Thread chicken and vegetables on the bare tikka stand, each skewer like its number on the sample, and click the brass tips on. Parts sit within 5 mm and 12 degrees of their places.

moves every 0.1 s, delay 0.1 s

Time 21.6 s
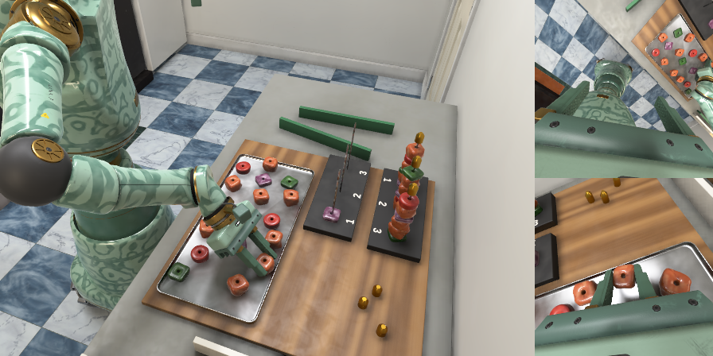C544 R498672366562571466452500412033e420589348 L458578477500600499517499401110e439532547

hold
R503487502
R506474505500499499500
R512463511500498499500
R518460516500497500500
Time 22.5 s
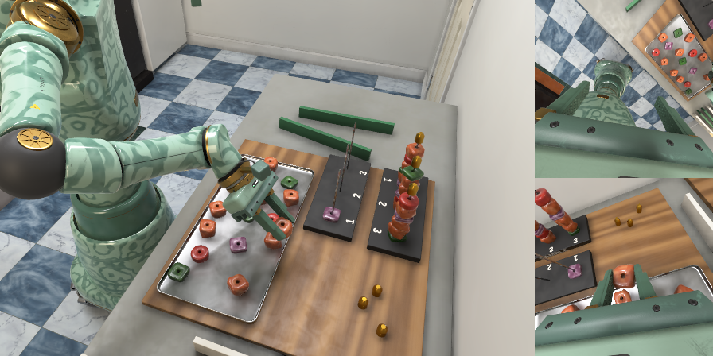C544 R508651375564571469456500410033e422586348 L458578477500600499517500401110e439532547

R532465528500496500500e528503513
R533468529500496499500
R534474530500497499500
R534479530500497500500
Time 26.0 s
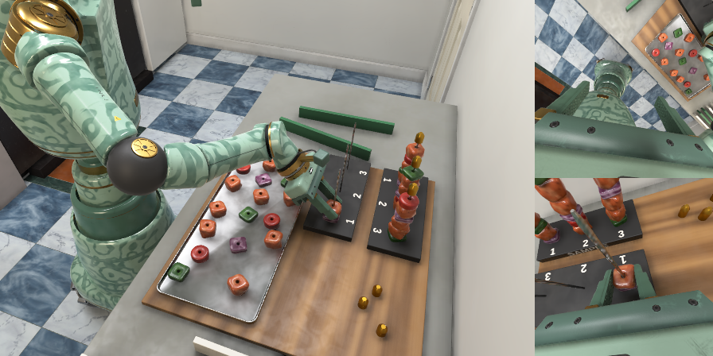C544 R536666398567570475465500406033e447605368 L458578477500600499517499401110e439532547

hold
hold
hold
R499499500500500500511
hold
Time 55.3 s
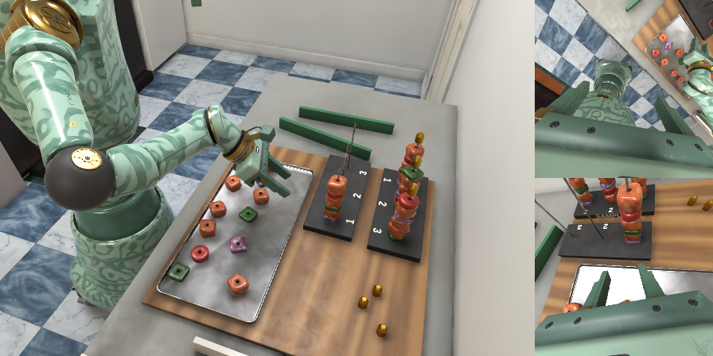C544 R507658410571570497496500400047e431599355 L458578477499600499517499401110e439532547

R467514513501488500500
R481508508500493500500
R493503503
hold
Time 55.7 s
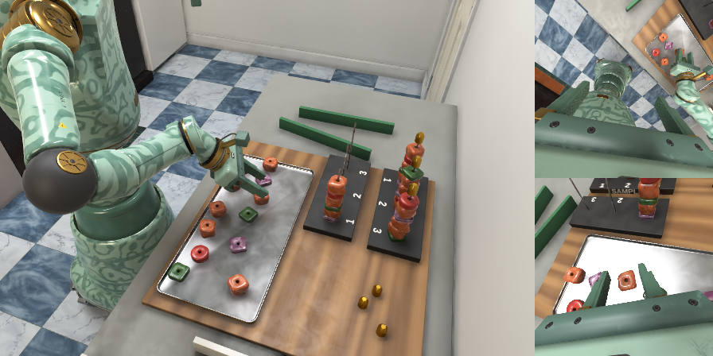C544 R496663414571570507510500401047e425597352 L458578477500600499517499401110e439532547

hold
R500510501500497501500
R500521501500495501500
R500523501
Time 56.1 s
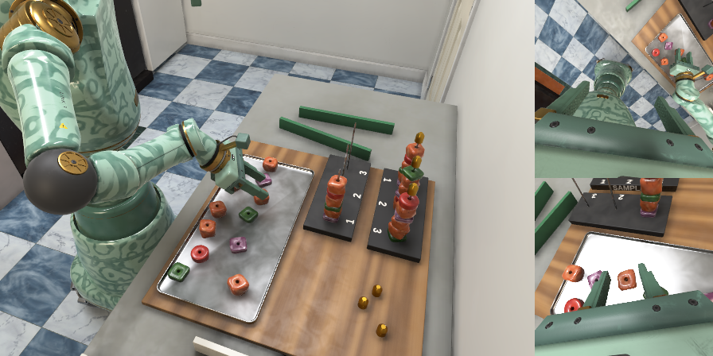C544 R496666415570571509513500401047e425598352 L458578477500600499517499401110e439532547

R500517501
R499510501
hold
hold
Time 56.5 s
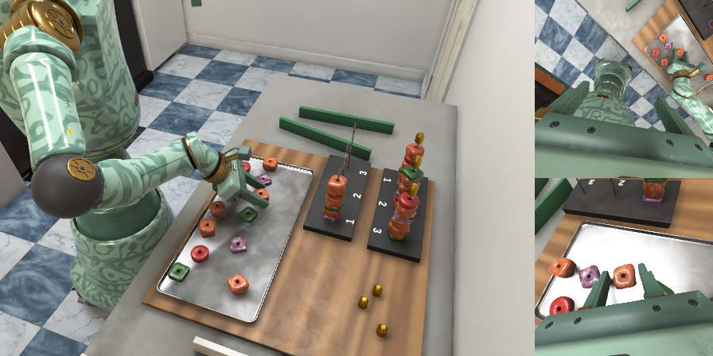C544 R496673415570571510515500401047e426601353 L458578477500600499517499401110e439532547

R500499500500500500484
hold
hold
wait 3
R503487500
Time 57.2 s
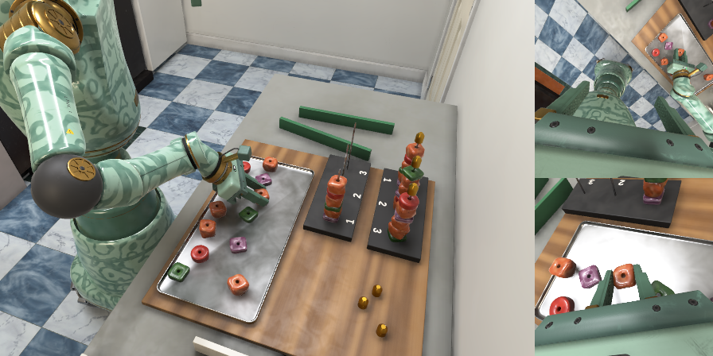C544 R496672415570571510515500401033e426601353 L458578477500600499517499401110e439532547

R507474500500502499500
R514465500500507499500
R520461501500511500500
R526458501500514501500
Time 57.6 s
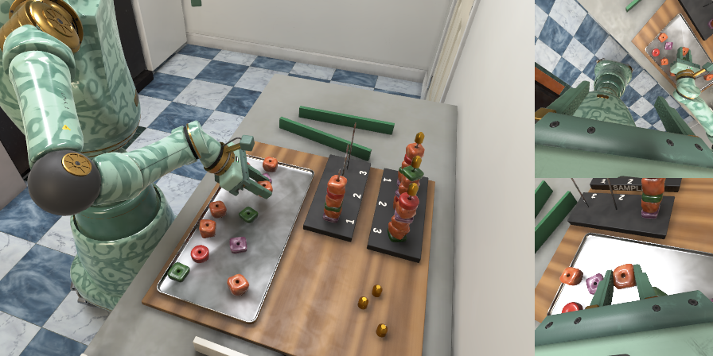C544 R499664415571570508511500401033e427599353 L458578477500600499517500401110e439532547

R530458501500515500500e524500513
R532459501500516500500
R533459502500516500500
R533462502500515500500
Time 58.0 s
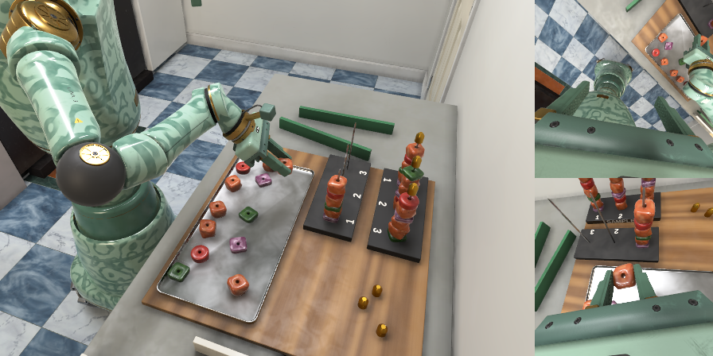C544 R511647415570571493489500401033e436599357 L458578477500600499517500401110e439532547

R533466502499514500500
R530473501499512500500
R525481501500509500500
R515490501500505500500
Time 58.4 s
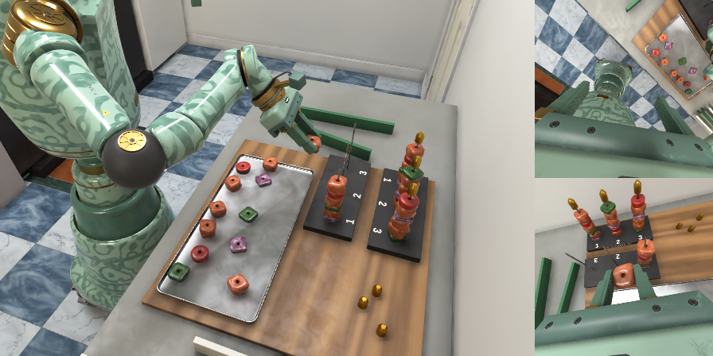C544 R525633416567571479470500405033e448599367 L458578477500600499517500401110e439532547

R505496500500502499500
hold
hold
R509500502
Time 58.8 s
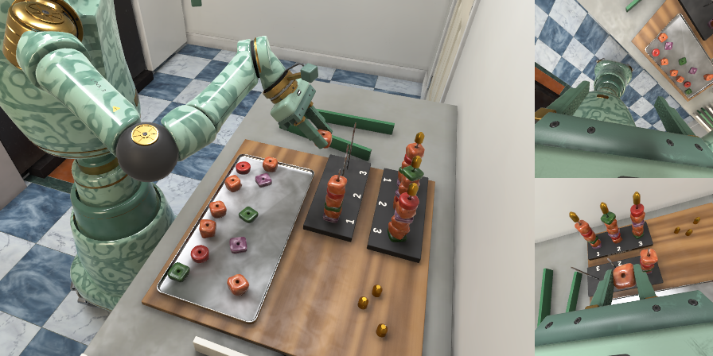C544 R529630415566571476465500406033e451599370 L458578477500600499517500401110e439532547

R520502504
R531503506
R535503508
R526501506
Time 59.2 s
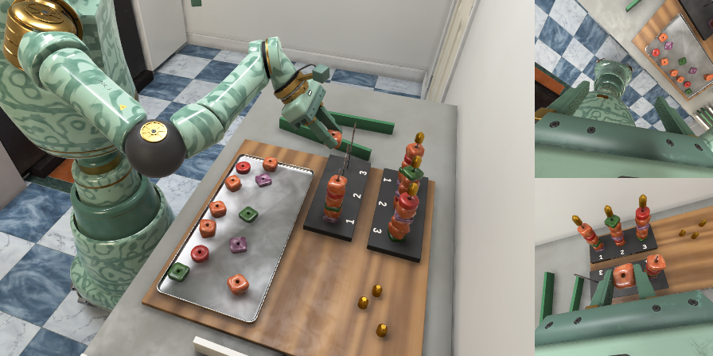C544 R536631417566571476465500406033e455600375 L458578477500600499517500401110e439532547

R512501503
R503503500
R500508500
R500513500
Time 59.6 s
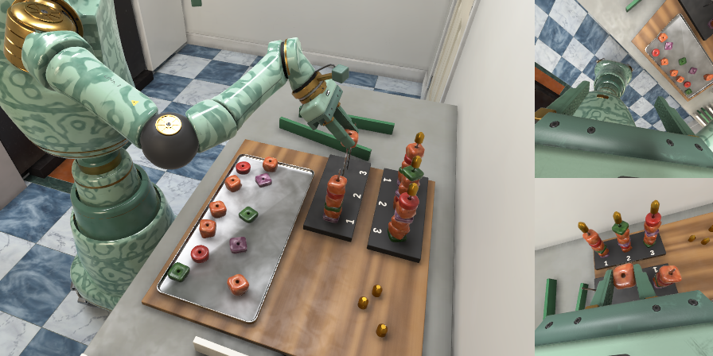C544 R543632418566571476465500406033e458601379 L458578477500600499517500401110e439532547

R500518501
R499526501
R499532500
R499534500
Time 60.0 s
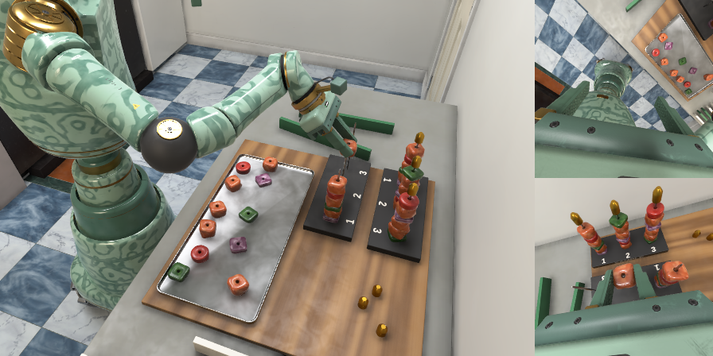C544 R543640418566571476465500406033e457604380 L458578477500600499517499401110e439532547

R499534500
R499534500
R499533500
R499533501
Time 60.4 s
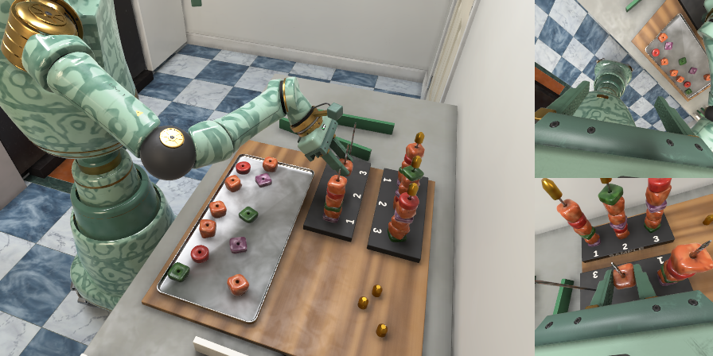C544 R543655418566571476465500406033e455610381 L458578477500600499517499401110e439532547

R499532501
R499524500
R499516500
R499506500
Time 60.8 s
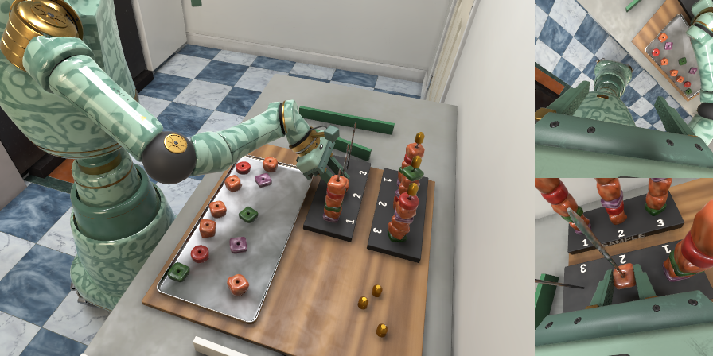C544 R543668418566571476466500406033e454614384 L458578477500600499517499401110e439532547

R499502500
hold
hold
R500500500500500500511
hold
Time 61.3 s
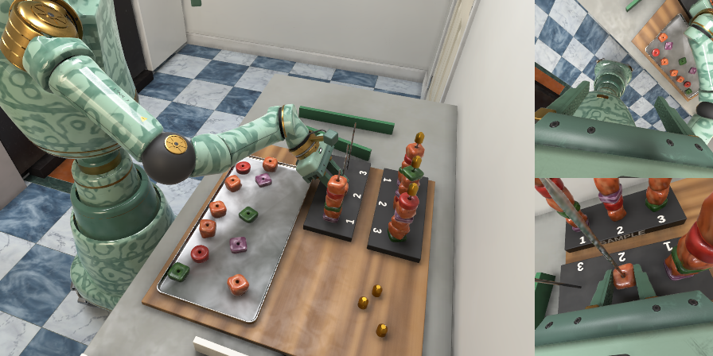C544 R543669418567571476466500406033e454615384 L458578477500600499517499401110e439532547

hold
hold
R493498502
R483495506
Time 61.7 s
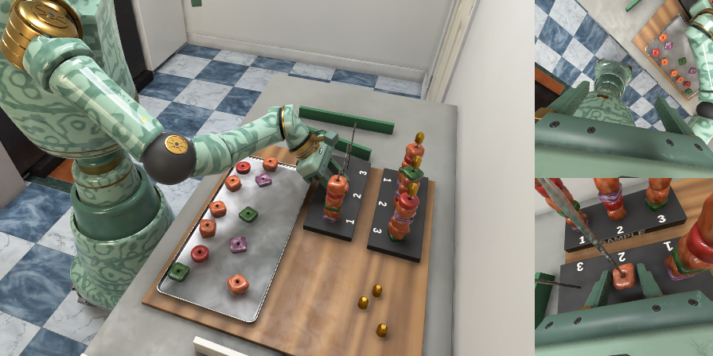C544 R543669418566571476466500406044e454615385 L458578477500600499517499401110e439532547

R472493509
R464492512e492500488
R458493515
R455492517
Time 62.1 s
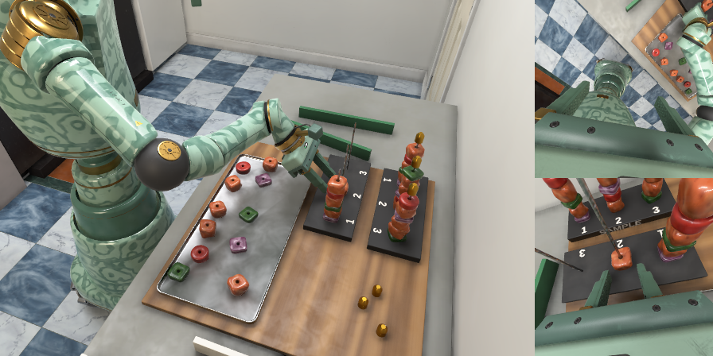C544 R533667422567570476466500406044e451615381 L458578477499600499517499401110e439532547

R454493517500501501506
R452494517
R452495517
R452496518
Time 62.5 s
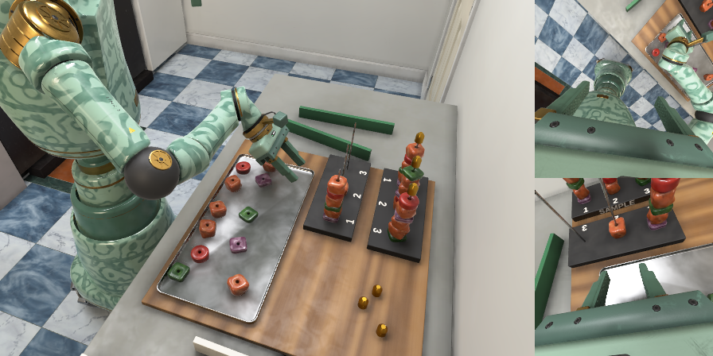C544 R514665429566571476465500406050e447618378 L458578477499600499517499401110e439532547

R453498518
R454499518
R457500516
R463501515
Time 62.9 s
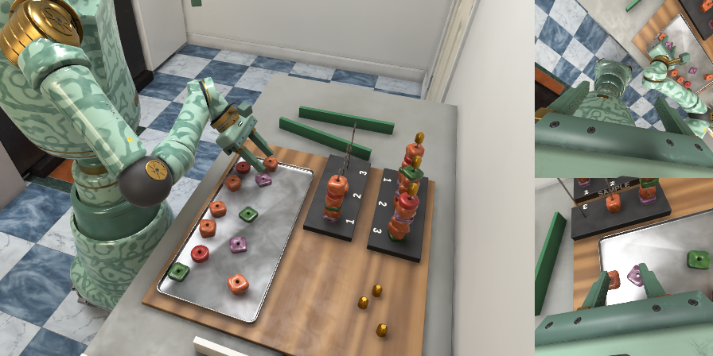C544 R495663437566571476466500406050e443625380 L458578477499600499517499401110e439532547

R474502511
R487501505
hold
hold
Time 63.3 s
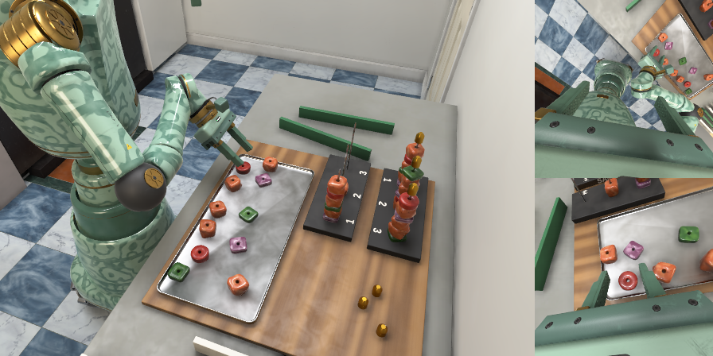C544 R484664441566571476466500406050e438632384 L458578477500600499517499401110e439532547

hold
R500510500
R501520500
R501522500
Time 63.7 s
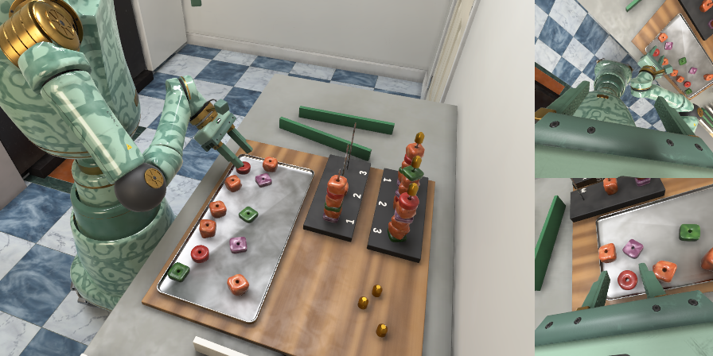C544 R484667441566571476465500406050e438632384 L458578477500600499517499401110e439532547

R500518500e503498500
R499510500
hold
hold
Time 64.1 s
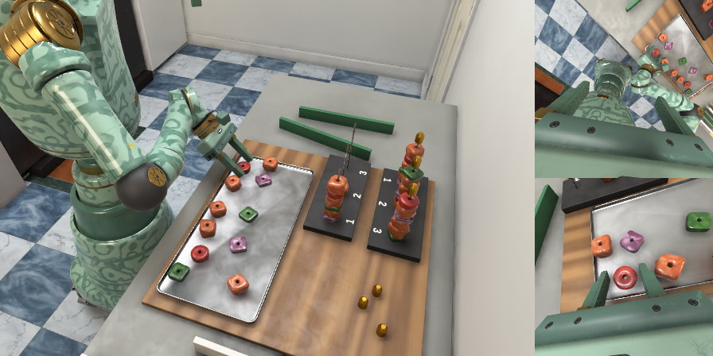C544 R485673441566571475465500406050e439631383 L458578477500600499517499401110e439532547

R499500500500500500485
hold
hold
hold
R500500500500500500497
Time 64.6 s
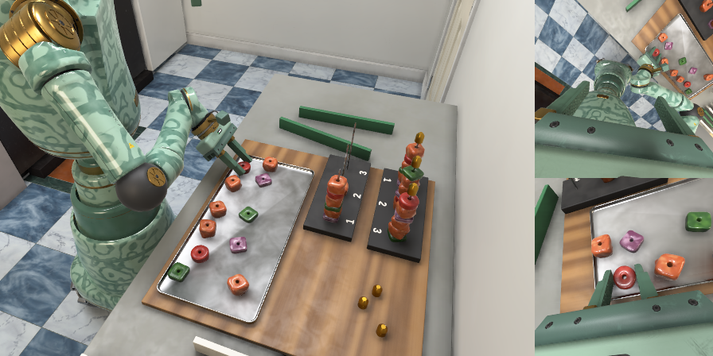C544 R484673441566571475465500406036e439631383 L458578477500600499517499401110e439532547

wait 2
R504488499
R509475496
R518466493
R526463490
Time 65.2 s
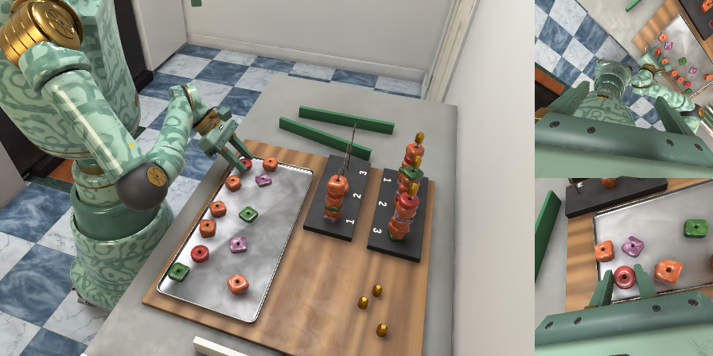C544 R486668441566571476465500406035e440630383 L458578477500600499517499401110e439532547

R532462488
R536462487
R539464486
R540466485
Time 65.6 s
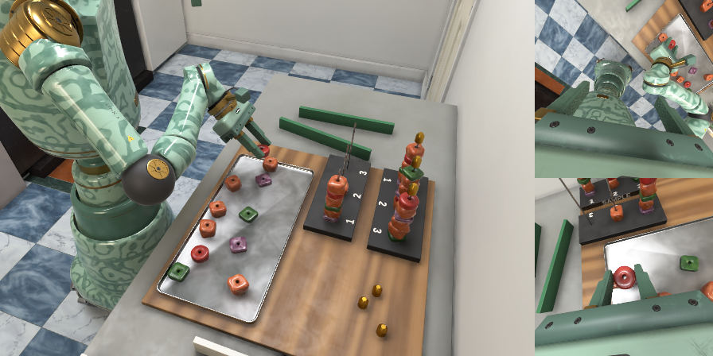C544 R499653436566571475465500406035e445623380 L458578477500600499517499401110e439532547

R541469484
R543471483
R545473483
R546477483
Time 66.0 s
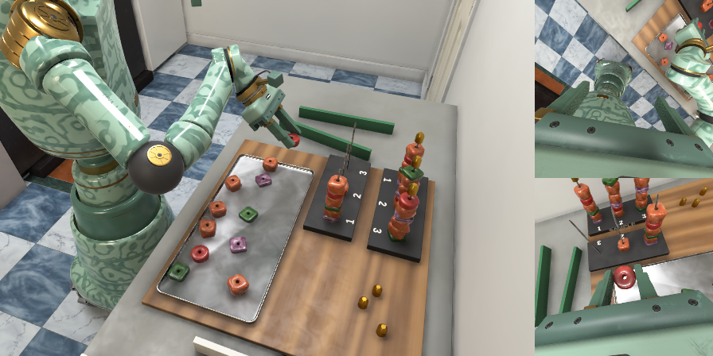C544 R516640429566571475465500406035e451613378 L458578477500600499517499401110e439532547

R546482483
R544487484500499499500
R539491486
R531495489
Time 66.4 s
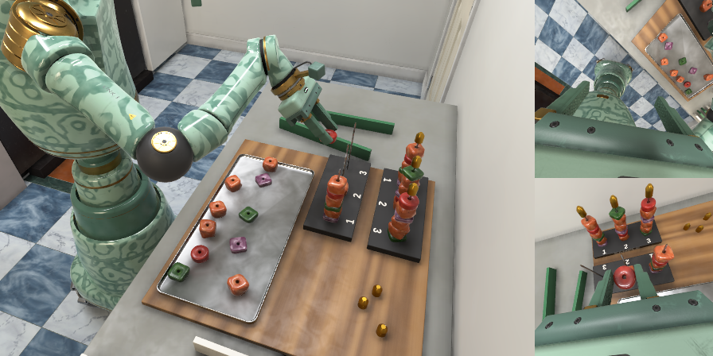C544 R535632421566571475465500406035e455608379 L458578477500600499517500401110e439532547

R518498493
hold
hold
hold
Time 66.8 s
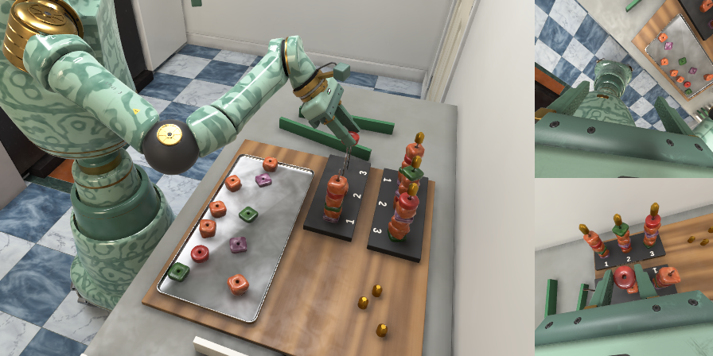C544 R544631418566571476465500406035e457606381 L458578477500600499517500401110e439532547

hold
hold
hold
R499500501
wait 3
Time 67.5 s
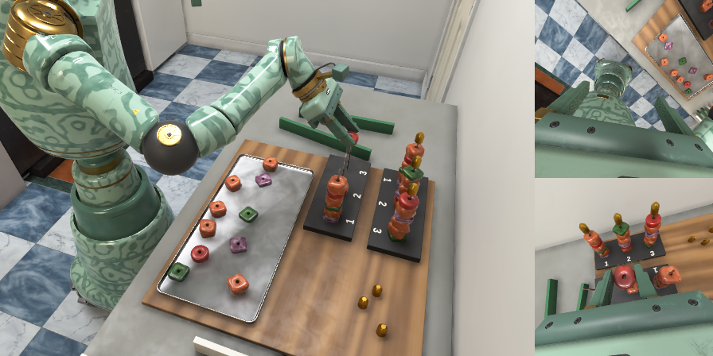C544 R543631418566571476465500406035e457606381 L458578477500600499517499401110e439532547

R500502500
R500504500
R499507500
R499509500
R499513500
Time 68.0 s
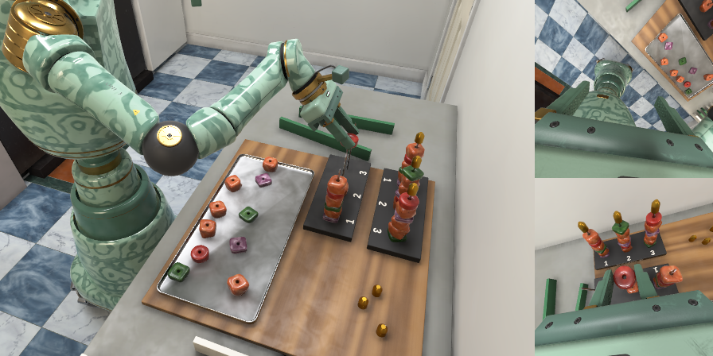C544 R543633418566571476466500406035e457607381 L458578477500600499517499401110e439532547

R500518500
R499526500
R499531500
R499535500
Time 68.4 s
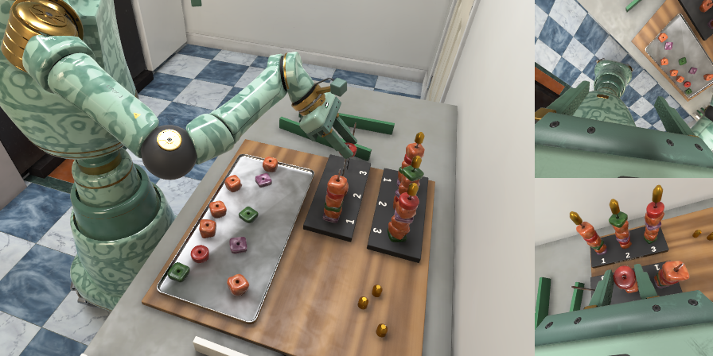C544 R544641418566571476465500406035e456609381 L458578477500600499517499401110e439532547

R500534500
R499535500
R499533500
R499525501
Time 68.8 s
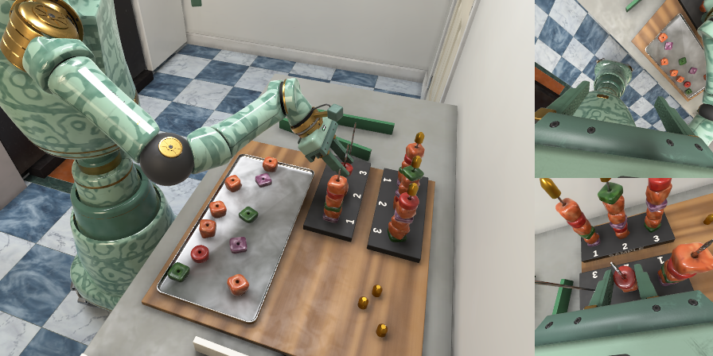C544 R544655418566571476465500406035e454614383 L458578477500600499517499401110e439532547

R499515500
R499507500
hold
hold
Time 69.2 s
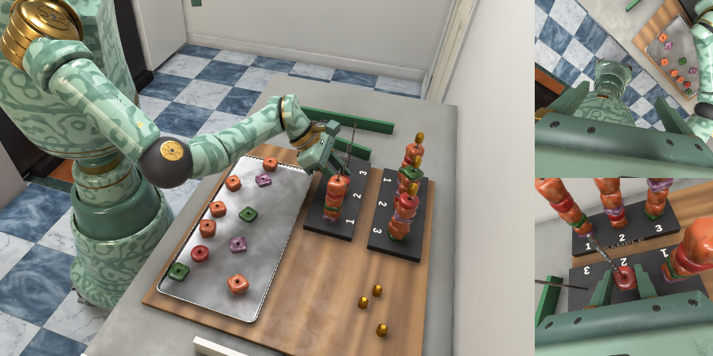C544 R543663418566571476466500406035e453617384 L458578477500600499517499401110e439532547

R500500500500500500513
hold
hold
hold
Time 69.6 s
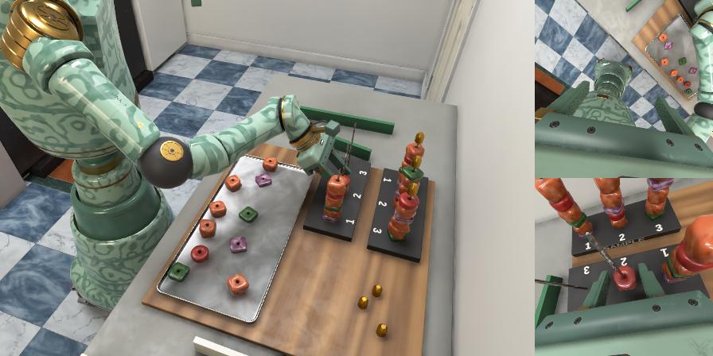C544 R543663418566571476466500406048e453617384 L458578477500600499517499401110e439532547

R497498500
R489493500
R480489498500499500500
R471490491500496500500
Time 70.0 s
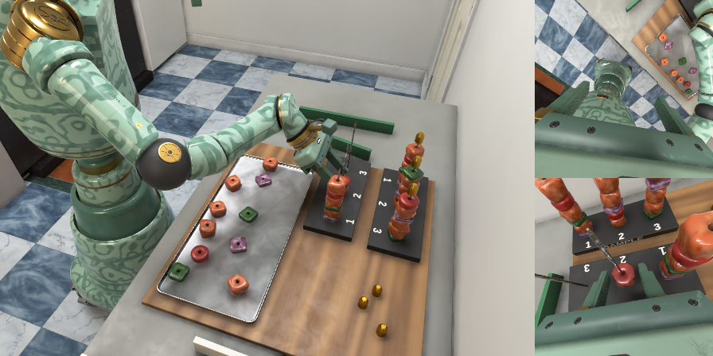C544 R541662418567571476466500406048e452617383 L458578477499600499517499401110e439532547

R464493483500493500500
R460498476500491500500
R460501473500490500500
R460504471500489500500
